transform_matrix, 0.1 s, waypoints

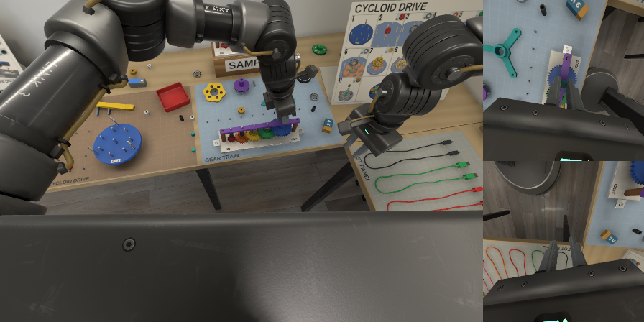R 380 -300 120, 0 0 -100, 89 45 0, 24. L 503 -133 97, 4 -25 -97, -99 -16 0, 13. Base. Camera 111 -1 633, 42 0 -91, -1 -100 0
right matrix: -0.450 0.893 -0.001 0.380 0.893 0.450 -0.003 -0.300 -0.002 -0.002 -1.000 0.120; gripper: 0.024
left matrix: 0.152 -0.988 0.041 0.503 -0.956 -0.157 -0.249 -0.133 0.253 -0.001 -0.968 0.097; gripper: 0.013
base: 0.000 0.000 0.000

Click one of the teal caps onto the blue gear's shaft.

right matrix: -0.448 0.894 -0.001 0.380 0.894 0.448 -0.005 -0.300 -0.004 -0.003 -1.000 0.121
left matrix: 0.152 -0.988 0.041 0.503 -0.955 -0.157 -0.250 -0.132 0.253 -0.001 -0.967 0.091; gripper: 0.000
base: 0.000 0.000 0.001
